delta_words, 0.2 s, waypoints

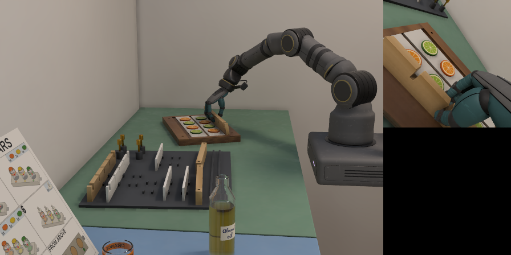R 88 483 1965, 7 100 1, -97 7 -24, 7, tips 12 30 104, 17 49 105, 3 50 105. Base. Camera 1370, 0 25 97, 100 1 0

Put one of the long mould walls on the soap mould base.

R left 1 away 4 close 7t500512496i500493498m500495498
